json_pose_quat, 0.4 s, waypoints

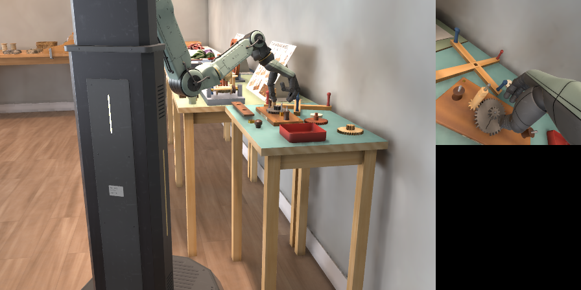R 520 -392 883, 0 0 -100, 35 -94 0, 41, tips 19 26 149, 31 86 150, 8 87 150, -13 48 80. Base. Camera -1243 -601 1216, 92 25 -29, 26 -97 -1
{"arm": {"position": [0.520, -0.392, 0.883], "rotation": [0.002, 0.984, 0.179, 0.000], "gripper": 0.041, "thumb": [0.019, 0.026, 0.149], "index": [0.031, 0.086, 0.150], "middle": [0.008, 0.087, 0.150], "ring": [-0.013, 0.048, 0.080]}, "base": [0.000, 0.000, 0.000]}

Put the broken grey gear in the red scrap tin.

{"arm": {"position": [0.528, -0.373, 0.857], "rotation": [0.002, 0.984, 0.175, 0.000], "gripper": 0.042, "middle": [0.009, 0.086, 0.150], "ring": [-0.013, 0.048, 0.079]}}
